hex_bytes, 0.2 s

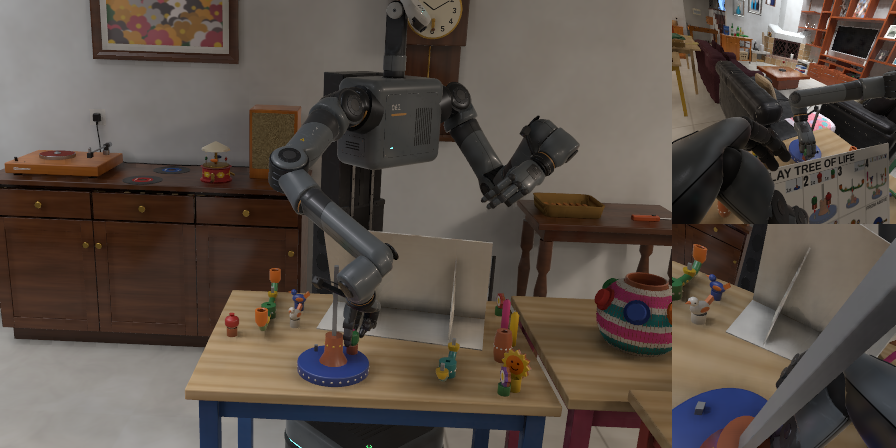R 62 687 1470, -14 98 11, 40 -4 91, 40, tips 17 19 123, 26 75 124, 6 75 124, -13 40 66. L 399 399 1675, -68 69 23, 31 -1 95, 54, tips 17 -11 124, 27 -82 125, 6 -82 124, -13 -40 67. Base. Camera 754, 1 28 96, 100 -3 0

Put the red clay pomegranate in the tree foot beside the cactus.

7C28037288008008009558008008008008008008008008008037F98138008008008008008006EA800800800800800800800800800800800800800800800
